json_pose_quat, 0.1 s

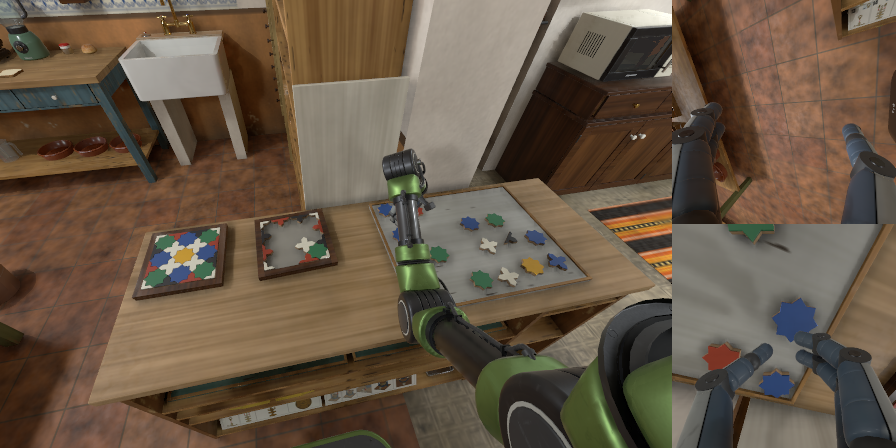R 662 -350 865, 0 2 -100, -40 92 2, 24, tips 0 -21 146, 12 20 147, -12 20 147. L 166 492 650, 13 42 -90, -27 -85 -44, 126, tips 0 75 145, 12 -74 147, -12 -74 146. Base. Head -12 47. Camera 111 -17 1499, 66 -14 -73, -21 -98 0
{"right": {"position": [0.662, -0.350, 0.865], "rotation": [0.003, -0.206, 0.979, 0.010], "gripper": 0.024, "thumb": [0.000, -0.021, 0.146], "index": [0.012, 0.020, 0.147], "middle": [-0.012, 0.020, 0.147]}, "left": {"position": [0.166, 0.492, 0.650], "rotation": [0.224, -0.962, 0.150, -0.035], "gripper": 0.126, "thumb": [0.000, 0.075, 0.145], "index": [0.012, -0.074, 0.147], "middle": [-0.012, -0.074, 0.146]}, "base": [0.000, 0.000, 0.000], "head": [-0.210, 0.822]}

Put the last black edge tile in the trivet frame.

{"right": {"position": [0.628, -0.447, 0.865], "rotation": [0.002, -0.011, 1.000, 0.005], "middle": [-0.012, 0.019, 0.147]}, "left": {"position": [0.166, 0.491, 0.650], "index": [0.012, -0.074, 0.146]}}
